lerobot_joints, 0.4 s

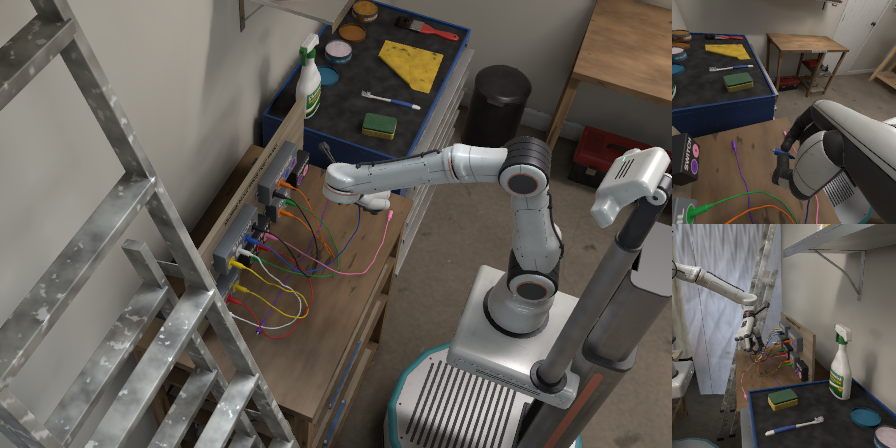R joints -9 11 109 -64 91 135, 559 -85 170, 37 -18 -91, -64 -76 -11, 0, tips 25 53 154, 26 78 156, 9 64 89, -14 61 79, -31 59 72. Torso joints 517. Base. Camera 177 1174 1737, 20 -58 -79, -92 -38 5
{"j1.pos": -9.1, "j2.pos": 10.9, "j3.pos": 109.2, "j4.pos": -63.6, "j5.pos": 90.9, "j6.pos": 135.3, "grip.pos": 0, "thumb_x.pos": 25.2, "thumb_y.pos": 52.6, "thumb_z.pos": 154.1, "index_x.pos": 26.4, "index_y.pos": 78.2, "index_z.pos": 156.2, "middle_x.pos": 9.0, "middle_y.pos": 64.3, "middle_z.pos": 88.8, "ring_x.pos": -14.3, "ring_y.pos": 61.0, "ring_z.pos": 79.3, "little_x.pos": -31.1, "little_y.pos": 59.1, "little_z.pos": 72.0, "t1.pos": 516.8, "forward.pos": 0.0, "left.pos": 0.0, "turn_left.pos": 0.0}

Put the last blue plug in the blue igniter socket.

{"j1.pos": -4.5, "j2.pos": 3.1, "j3.pos": 114.2, "j4.pos": -55.2, "j5.pos": 71.6, "j6.pos": 120.8, "grip.pos": 0, "thumb_x.pos": 26.9, "thumb_y.pos": 63.0, "thumb_z.pos": 149.5, "index_x.pos": 28.2, "index_y.pos": 68.0, "index_z.pos": 150.8, "middle_x.pos": 9.0, "middle_y.pos": 64.4, "middle_z.pos": 88.8, "ring_x.pos": -14.5, "ring_y.pos": 61.4, "ring_z.pos": 79.0, "little_x.pos": -30.3, "little_y.pos": 58.5, "little_z.pos": 72.9, "t1.pos": 516.8, "forward.pos": 0.0, "left.pos": 0.0, "turn_left.pos": 0.0}
